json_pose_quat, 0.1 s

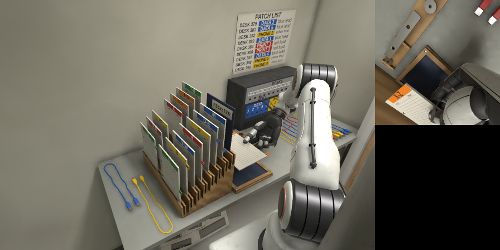R 502 -210 110, -19 98 -3, -1 -4 -100, 0, tips 21 56 176, 34 76 178, 8 77 177, -14 61 79, -31 59 72. Base. Camera -100 373 705, 76 -37 -53, -44 -90 -1
{"arm": {"position": [0.502, -0.210, 0.110], "rotation": [0.692, -0.716, -0.061, 0.073], "gripper": 0.000, "thumb": [0.021, 0.056, 0.176], "index": [0.034, 0.076, 0.178], "middle": [0.008, 0.077, 0.177], "ring": [-0.014, 0.061, 0.079], "little": [-0.031, 0.059, 0.072]}, "base": [0.000, 0.000, 0.000]}

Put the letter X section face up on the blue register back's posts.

{"arm": {"position": [0.502, -0.212, 0.103], "rotation": [0.691, -0.716, -0.061, 0.073], "thumb": [0.024, 0.083, 0.165], "index": [0.030, 0.061, 0.172], "middle": [0.008, 0.063, 0.171], "ring": [-0.014, 0.060, 0.080], "little": [-0.030, 0.059, 0.073]}}
